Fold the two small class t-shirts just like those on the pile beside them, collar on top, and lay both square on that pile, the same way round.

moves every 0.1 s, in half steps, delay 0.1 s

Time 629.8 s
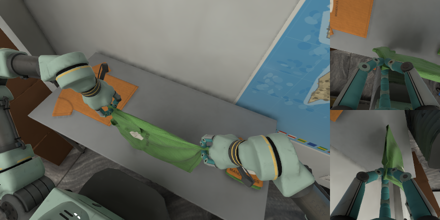C558 R538631296476590537403481483001t500492647i507505648m492505647e594605225 L457631335511597523593482533002t500507647i507495648m490494646e381584328

R521548547507500495500 L521548547507500497500
R521548547507500495500e505524515 L521548547507500497500
R523546549509500498500e505526515 L523548549507500497500
R523546549507500497500e505524515 L523548549507500495500
R523548547507500497500 L521548549507500495500
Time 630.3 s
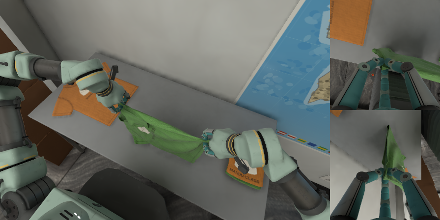C558 R543641307478588542403484482001t500492647i507505648m492505647e595611228 L462641345513595527592478532002t500507647i507495648m490494646e384590333

R521548547507500495500 L521548547507500497500
R521548547507500495500 L521548547507500497500
R523548549507500497500 L523548547509500498500
R523548549507500497500 L523548549509500496500
R523548547507500497500 L523548549
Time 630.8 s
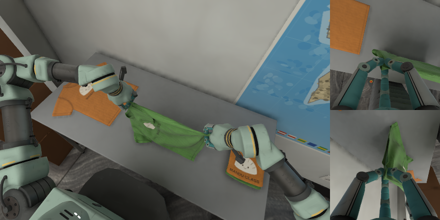C558 R548652318479587545403487481001t500492647i507505648m492505647e596617232 L467652356515594532592475531002t500507647i507495648m490494646e387596338

R523546547509500496500 L521548549507500495500
R521548547 L521548547507500497500
R521548549507502497500 L521548547507500495500
R521548549507502497500 L521548547507500497500
R523548547509500496500 L521548549507500495500
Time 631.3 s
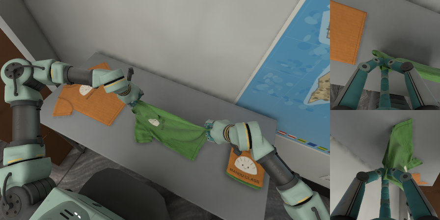C558 R553663329481585549402490480001t500492647i507505648m492505647e596623237 L472663367517592536591471530002t500507647i507495648m490494646e391604343

R523548547509500496500 L523548549509500498500
R523548547509500496500 L523550549509500496500
R523550549507500495500 L523550549509502496500
R523550549509500496500 L521552549509500496500e522540515
R523550549509500496500 L521550549509500496500e528538514
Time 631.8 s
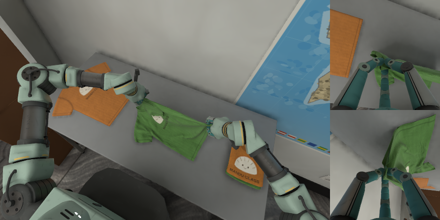C558 R559674340483583554402494480001t500492647i507505648m492505647e595630242 L477674378519589541590468528002t500507647i507495648m490494646e395612346

R523550549509500496500 L523552547509500496500e532536513
R523550547509500496500 L523550549507500495500e530540512
R523552549507500495500 L523552549507500495500e530546512
R523552549509502496500 L521550549509500496500
R523550549 L521552547509500496500
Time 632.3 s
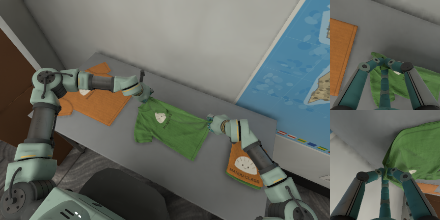C558 R564685351486580558402497479001t500492647i507505648m492505647e593637248 L482685389521586546589464527002t500507647i507495648m490494646e401619349

R523552547509500498500 L521550549509500496500
R523550547509500496500e480532537 L523550549509500496500
R523550547509500496500 L523550549509500496500
R523550549509500496500 L523552549509500496500
R523550549509500496500 L523552549509500496500
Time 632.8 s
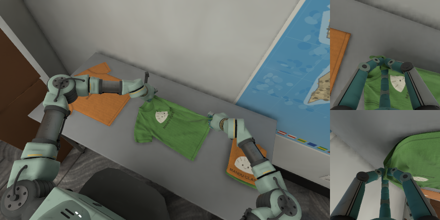C558 R569697362488577563402501480001t500492647i507505648m492505647e590644255 L487697400524583551588460524002t500507647i507495648m490494646e407629350

R523550549509500496500 L523552549509500496500
R523550549509502496500 L523550547509500496500
R522548545507502495500 L520546545
R514534531 L514532531505500497500
hold
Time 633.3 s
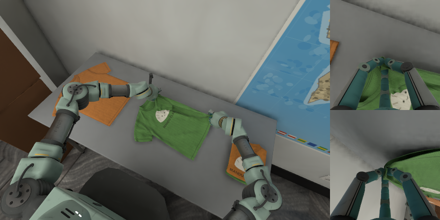C558 R574708373490573567402504480001t500492647i507505648m492505647e584653262 L492708411526579555587457522002t500507647i507495648m490494646e414640351

R500500502502500498500
hold
hold
hold
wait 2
R498496500t500521486i473483477m525485480 L500496500t500480487i474517478m524514482
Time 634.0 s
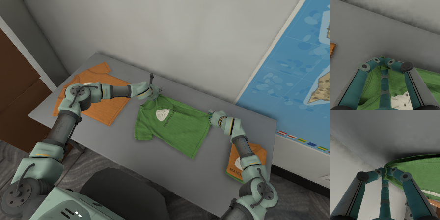C558 R574709374490573568402505480001t500492647i507505648m492505647e582654264 L493709412526579556587456522002t500507647i507495648m490494646e416642350

R500494500t500503495i491494491m507495492 L500496502t500498495i492506490m508505492
R500494502t500484499i514507498m486508499 L502494502t500519500i514493498m488494500
R502494502t500479500i522512499m478513500 L500494502t500525500i522488499m481489501
R499494504t500474501i525514500m476514502 L502494502t500526501i526486501m478487502
R500494502t500485501i515509501m486508502 L501494504t500513500i515492501m487492501
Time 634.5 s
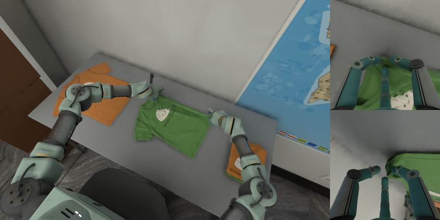C558 R575709375490573568402506480032t500475646i520512646m479512646e582654265 L493709413526579556587456522033t500526646i520488646m479488646e417642350

R500494502t500494500i506503500m495503500 L501494504t500504500i505497500m495497500
R500490502 L500492502
R498476498t500501500i499500500m501500500 L499478496
R495460493 L498460491m501500500
R495446487 L494446489
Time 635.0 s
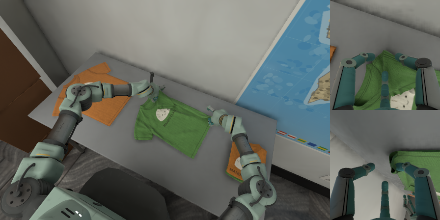C558 R575707376490573568402505480053t500466647i530517646m470517646e581654266 L494707414526579556587456522053t500534646i529483646m470483646e417641350

R493444484498502502500 L493444486
R487444475491508502500 L488448477493498503500
R481450463483516505500 L484452468484498507500
R475456452474524505500 L477458463478496508500
R472462445472528507500 L474464458476496509500
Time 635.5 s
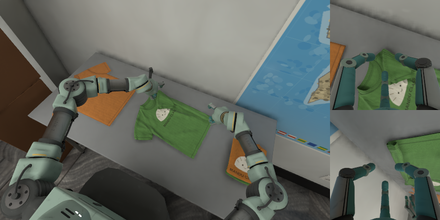C558 R573697371493576564401503485052t500466647i529517646m471517647e584646263 L492697410524582552588459524052t500534646i529483646m471483646e414634351

R471470441470528508500 L468470457478494510500
R471474439472528507500 L466474458478496510500
R472480437472528507500 L464480456478496510500
R469484439472528507500 L462484458476496509500
R469486439470526508500 L462486456476494509500
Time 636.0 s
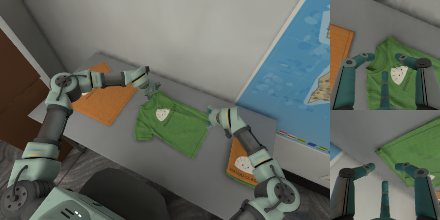C558 R568691358500588548400497506052t500466647i529517646m471517647e586636262 L485692401517591539589469533052t500534646i529483646m471483646e411626350

R469490439470526508500 L460488457476494509500
R469492439470526508500 L460492457476494509500
R468496436472528507500e492472509 L460496457476496509500
R468496438472526507500 L459498459476496509500
R469500439472526507500 L459500459478496510500
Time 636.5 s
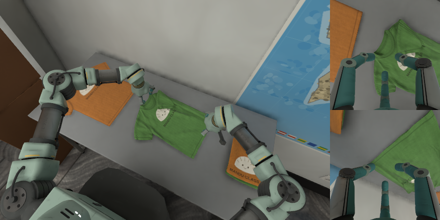C558 R561690345503596528404495527052t500466647i529517646m471517647e585629262 L476691392509597522589482541052t500534646i529483646m471483646e407622350

R469504439470526508500 L457504459478494510500
R471508439470528508500 L459508459478494510500
R471516441470528506500 L460516463476494509500
R474520448472526507500 L466520469478496508500
R483518464481518504500 L478518477484498507500
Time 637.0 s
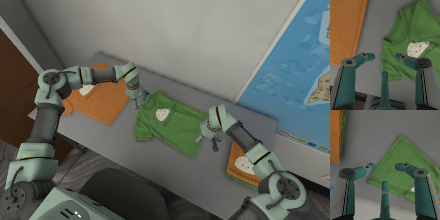C558 R555693332501600507411498546052t500466647i529517646m471517647e584626264 L468693383502600506588495547052t500534646i529483646m471483646e404621349

L488508487
L497500495498500502500
hold
hold
hold
hold
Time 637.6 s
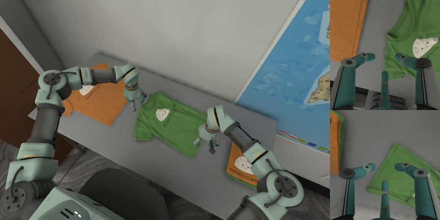C558 R554695328500600500414500552052t500466647i529517646m471517647e584627264 L466695381500600501588500547052t500534646i529483646m471483646e403623349

R500498500 L500500498
hold
R500498500
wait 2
R496520499 L502518500
R496542501 L506540501
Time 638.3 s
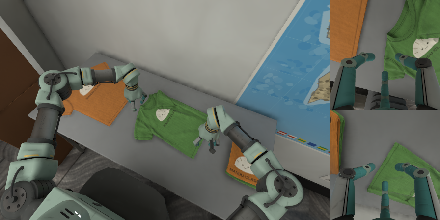C558 R554695329500600500414500552052t500466647i529517646m471517647e583627265 L466695381500600501588500547052t500534646i529483646m471483646e403623349

R494562501500502500500 L507560504
R493566503 L509564506
R493566503 L507564504498502500500
R493564503 L507564504
R494562501500502500500 L508562502
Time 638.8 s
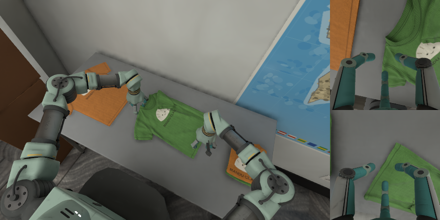C558 R553706329500600500415500552052t500466647i529517646m471517647e583634266 L467706382500600500588500547052t500534646i529483646m471483646e406630350

R494560501 L507560504
R496542499 L506540501
L502520500
R498502500 L500502498
hold
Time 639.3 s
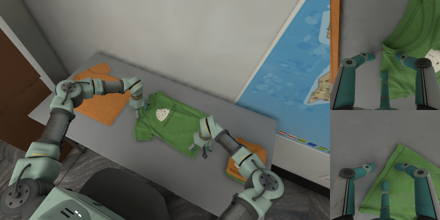C558 R552718330500600500415500553052t500466647i529517646m471517647e581641268 L469717383500600499589500546052t500534646i529483646m471483646e409637351

hold
R500498498
R500500498 L500500498
R500504498 L500502498
R498506498 L498504498
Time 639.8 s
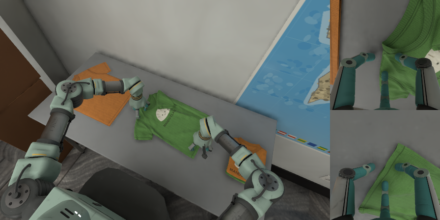C558 R552718330500600500415500553052t500466647i529517646m471517647e581642268 L469718383500600500589500546052t500534646i529483646m471483646e409637351

R498506498 L498506498
R498506498 L498506498
L498508498
R500506498i500500501 L498506498m500501500
Rm499500500 Lt500496499i495503499m505503499
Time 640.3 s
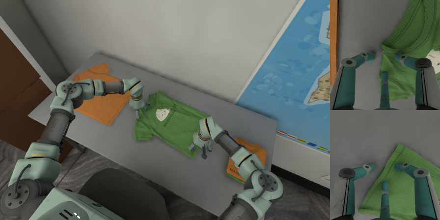C558 R552718330500600500415500553052t500466647i529517646m471517646e581642268 L469718383501600500589500546052t500534646i529483646m471483646e410638351

Lt500495499i493504499m507505499
Lt500495499m506504499
Ri500500501m499500501
L498502498t500498500i499501500m501501500
Lt500499501i501500501m499500501
Lt500500501i502499501
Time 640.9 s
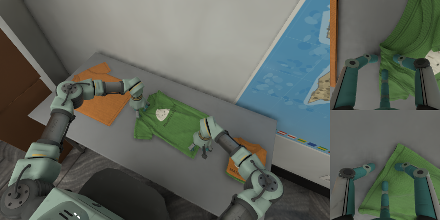C558 R552718330499600500415499553052t500466647i529517647m471517646e581642268 L469719383501600500589499546039t500529646i524486646m477487645e410638351

Lm499499501
Ri500500501
Rt500504500i496498500m503498500 Lt500498500i498501499m501501500
Rt500505500m504498500 L498504498t500491498i489506496m510506497
R498506498t500505500i495498500m504498500 L499504496t500483494i479512490m520512491
R496504497t500505500i496498500m504498500 Lt500478490i474515485m526515485
R496504497t500505500i496498500m504498500 L501502496t500482492i480512488m521512488
R496504497t500505500i496498500 L503500496t500488495i487507493
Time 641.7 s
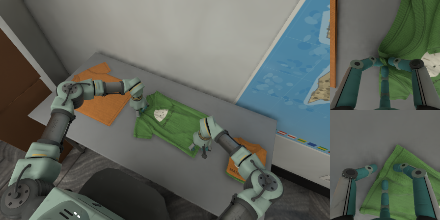C558 R552718331500600500415499553042t500472647i525514646m475514646e581642268 L469719383500600500589500546004t500514641i508496638m492496639e410638351

Rt500505500m503498500 L503502495
R496504497t500505500i497498501m503498501 Lt500487495i485508492m515508492
Rt500505500i497498501m503498501 L501504494t500486494i484508491m516508491
R496504499t500505500i497498501m504498501 Lt500485493i483509490m517509490
Rt500505500i496498500m505498500 L501506494t500483491i482510488m518510488
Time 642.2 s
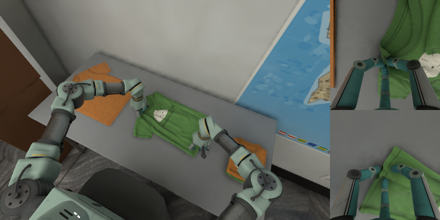C558 R551718331500600500415500553029t500480647i521512646m479511647e581642269 L470719383500600500589500546003t500512643i507496640m493497641e410638351

R498506500t500505500i496498500m505498500 L503506495i481510488m519510487
R498506500t500505500i496498500m505498500
Rt500505500i496498500m504498500 L501504494m517511487
R496504497t500505500m504498500 L501504494t500484491i482512487
R496506497t500505500i497498501m504498501
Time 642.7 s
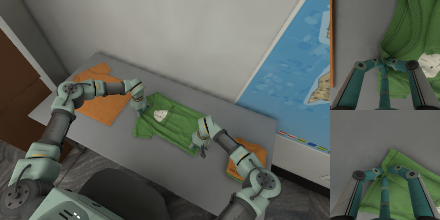C558 R551718331500600500415500553015t500487647i515508646m485508646e580642269 L470719383501600500589499546001t500511643i506495641m495496641e411638351

Rt500505500i497498501 L503504495m518511487
R496504497t500505500i496498501m504498501
R496506497t500506500i496498500m505498500 L504504493
R496506499t500507499i495498500m505497500 Lt500483490m518511486
Rt500503498i494497499m501500499
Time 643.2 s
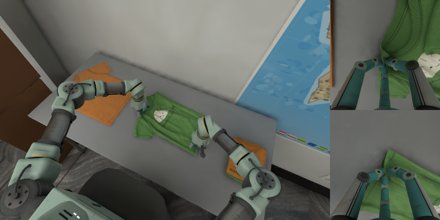C558 R550718332500600501415500553006t500492648i511506647m489506647e580642270 L471719382500600500589500546001t500511644i506495642m495496642e411638351

R496506497i494497499 L501506496
Rt500510495i492496495m509495495 L501504496
Rt500519490i482490488m520489488
Rt500526484i473485479m529484479
R498504498t500527482i471483476m531482476
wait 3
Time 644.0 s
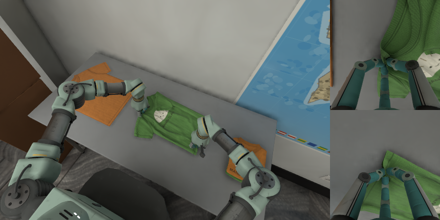C558 R550718332500600500415500553003t500494647i509506647m490507647e580642270 L471719382500600500589500546001t500511644i506495642m495496642e411638351

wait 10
R498494498 L499496496
R499484496 L499486496
R498476498 L499476496500502502500
R499466496 L499466496
R499452496 L497452493500500500500
R501440494500498500500 L496438489500498500500
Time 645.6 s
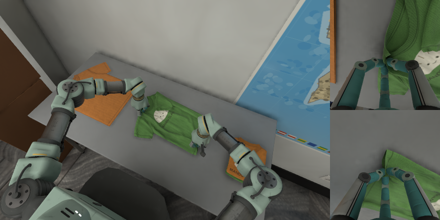C558 R550715332500600500415500553003t500494647i509506647m490507647e580640270 L471716381500600500589501546001t500511644i506495642m495496642e411636351

R501430494 L495428485500496500500
R501426494500496500500 L495424485500496500500
R501426494500496500500 L495424483500496500500
R501428494500496500500 L495426485500496500500
R501428496500496500500 L495426485500496500500
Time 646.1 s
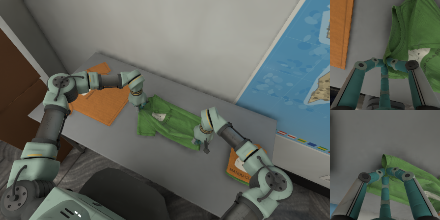C558 R550700331500600500414500551003t500494647i509506647m490507647e581632268 L470701379500600500588500548001t500511644i506495642m495496642e408628350

R501426496 L493426484500496500500
R501426496500496500500 L493424482500496500500
R499426494 L495424483500496500500
R499428494500496500500 L495424483500496502500
R501432494 L495430485500496502500
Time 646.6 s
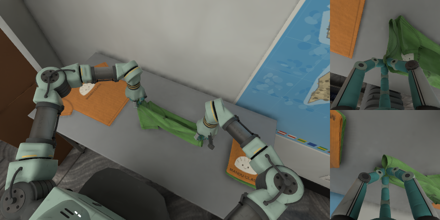C558 R550685330500600500413500549003t500494647i509506647m490507647e581623267 L469686376500600500586500551001t500511644i506495642m495496642e405618349

R501450494 L496450489
Li481512486
hold
Lt500482490
L498498498
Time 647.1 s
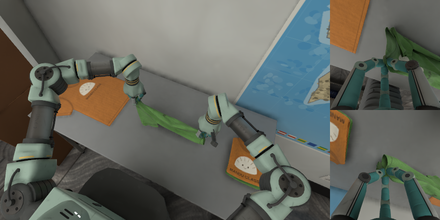C558 R551678330500600500412500548003t500494647i509506647m490507647e581617266 L469678374499600500586501552001t500512644i506495642m495496642e404612347

hold
Lm518512485
Lt500482489
L500498498500500498500
hold
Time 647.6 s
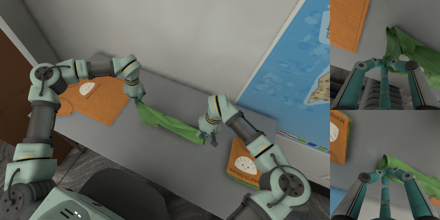C558 R551678330500600500412500548003t500494647i509506647m490507647e581617266 L469678374499600500586501552001t500511644i506495642m495496642e404612347

hold
hold
L498496498
hold
hold
hold
L498498498
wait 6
R497472493500498500500 L497472493
R496448491 L495446487500498500500
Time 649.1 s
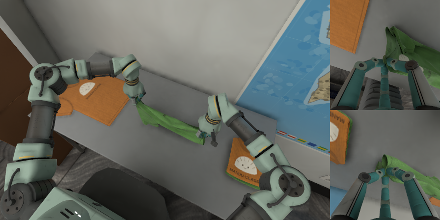C558 R551678330500600500412500548003t500494647i509506647m490507647e581617266 L469678374500600500586500552001t500511644i506495642m495496642e404613347

R495426487 L494424480
R493422482500498500500 L491420476
R494424478 L491424474500498500500
R495424476 L489426471
R493426474 L490428469500498500500
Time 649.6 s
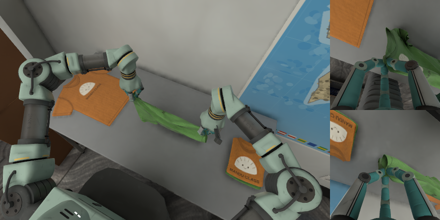C558 R550664327500600500412500547003t500494647i509506647m490507647e580609263 L467664371500600500585500553001t500511644i506495642m495496642e402605345

R491428472500498500500 L488428467500498500500
R488430467 L487428463
R487432463 L486430458500498500500
R486434460500498500500 L484434456
R486436458 L483438454500498500500
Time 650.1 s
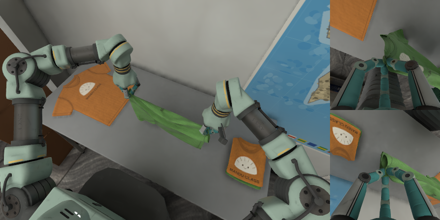C558 R548649321500600500411500546003t500494647i509506647m490507647e579601259 L465649363500600500584500554001t500511644i506495642m495496642e399596341

R485440454498498500500 L482442449
R484444450 L480444445
R482450447498498500500 L477448440500498500500
R481454443500498500500 L478452438
R479458441 L476456436
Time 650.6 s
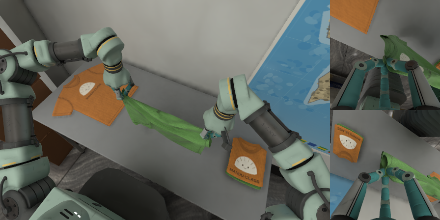C558 R545638311500600500411500545003t500494647i509506647m490507647e579593252 L461638353500600500584500555001t500511644i506495642m495496642e394590336

R478462438500498500500 L477462434498498500500
R478466436 L475466432
R477470434 L475470430
R477474434500498500500 L473474429500498502500
R477478432 L474478427
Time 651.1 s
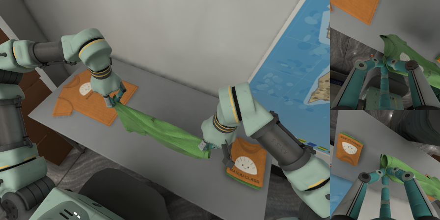C558 R540630298500600500410500544003t500494647i509506647m490507647e581589244 L456630339501600500583500556001t500511644i506495642m495496642e388586332

R477482432 L474484427500498500500
R477486430 L474486427500498500500
R475490430498498500500 L472490425
R477494434 L473494429500498500500
R483496454 L482496449
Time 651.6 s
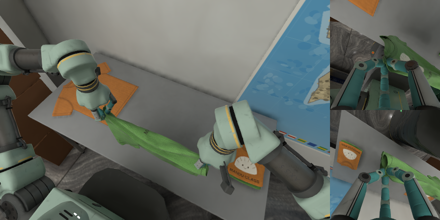C558 R536627284500600500410500543003t500494647i509506647m490507647e583588237 L451628323500600500582500557001t500511644i506495642m495496642e383584329

R491498476
L497498493
hold
hold
hold
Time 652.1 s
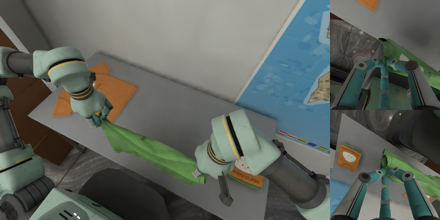C558 R534627280500600499409501542003t500494647i509506647m490507647e584589235 L449628319500600500582500557001t500511644i506495642m495496642e381584328

hold
hold
hold
hold
hold
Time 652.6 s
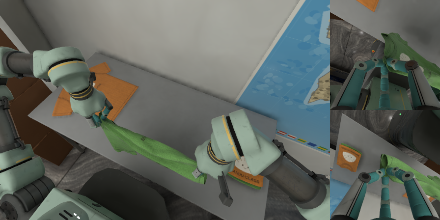C558 R534627280500600499409501542003t500494647i509506647m490507647e584589235 L449627319500600500582500557001t500511644i506495642m495496642e381584328

hold
hold
hold
hold
hold
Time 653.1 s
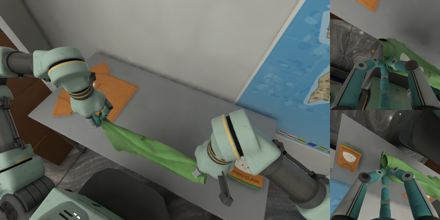C558 R534627280500600499409501542003t500494647i509506647m490507647e584588235 L449628319500600500582500557001t500511644i506495642m495496642e381584328

hold
hold
hold
hold
hold
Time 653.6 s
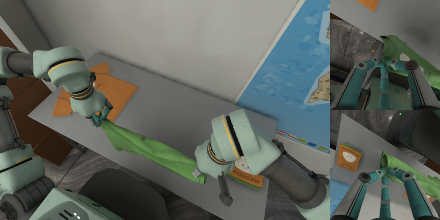C558 R534627280500600499409501542003t500494647i509506647m490507647e584588235 L449628319500600500582500557001t500511644i506495642m495496642e381584328

hold
hold
hold
hold
hold
hold
